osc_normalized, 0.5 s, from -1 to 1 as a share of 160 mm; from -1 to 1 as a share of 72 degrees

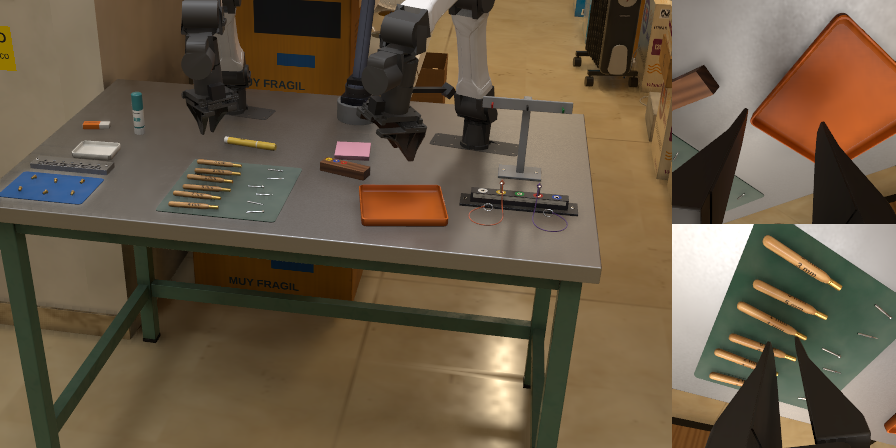R 420 -189 908, 0 9 -100, -76 65 6, 18. L 361 214 899, 1 -15 -99, 70 71 -9, 56. Camera 2029 651 1650, -83 -29 -47, -33 94 1

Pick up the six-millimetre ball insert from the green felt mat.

[0.082, 0.298, -0.032, 0.041, -0.032, 0.279, 0.51, -0.095, -0.220, -0.016, -0.036, -0.037, -0.265, -0.49]
